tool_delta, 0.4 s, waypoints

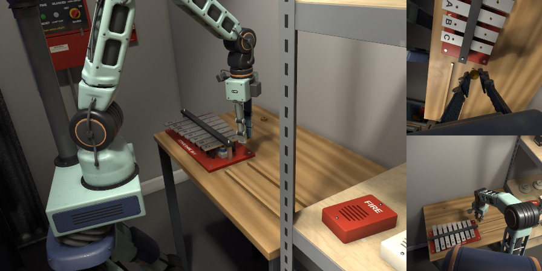R 79 476 965, 1 100 0, 52 0 85, 25. Base. Camera 577, -4 44 90, 99 10 0

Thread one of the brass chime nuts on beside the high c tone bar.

R521492487500501430490
